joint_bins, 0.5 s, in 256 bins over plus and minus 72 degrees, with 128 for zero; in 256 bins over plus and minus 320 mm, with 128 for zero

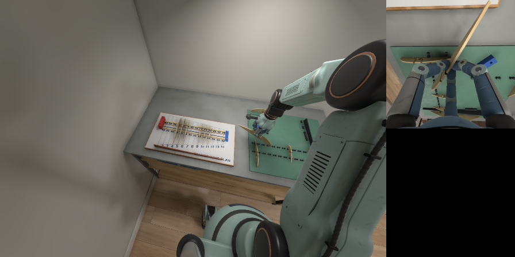R joints 7 35 104 3 39 22, 483 -54 105, -4 2 -100, 86 -52 -5, 1, tips 0 -10 146, 6 5 145, -6 5 145. Torso joints 319. Base. Camera 37 224 737, 53 11 -84, 20 -98 0

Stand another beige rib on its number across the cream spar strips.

97 128 127 122 128 103 2 128 128 128 128 128 128 128 128 128 128 128 128 128
